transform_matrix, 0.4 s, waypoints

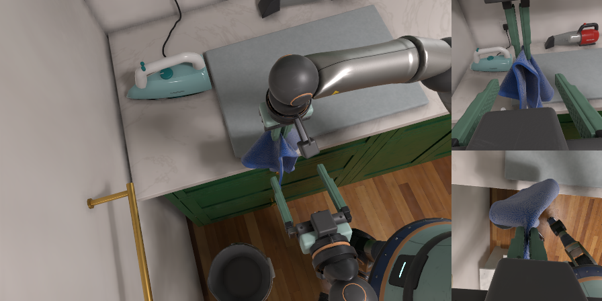R 491 -90 1237, 6 -6 -100, -71 -71 0, 7. L 418 -24 1245, 66 -67 -32, -71 -70 0, 80. Camera 396 175 1870, 25 -27 -93, -86 -50 -9
right matrix: 0.703 -0.709 0.062 0.491 -0.706 -0.706 -0.062 -0.090 0.088 0.000 -0.996 1.237; gripper: 0.007
left matrix: 0.222 -0.713 0.665 0.418 -0.231 -0.701 -0.675 -0.024 0.947 -0.004 -0.321 1.245; gripper: 0.080

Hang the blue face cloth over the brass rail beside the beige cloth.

right matrix: 0.703 -0.709 0.063 0.491 -0.706 -0.705 -0.062 -0.091 0.088 -0.001 -0.996 1.237; gripper: 0.004
left matrix: 0.223 -0.714 0.664 0.451 -0.229 -0.701 -0.676 -0.057 0.948 -0.001 -0.319 1.229
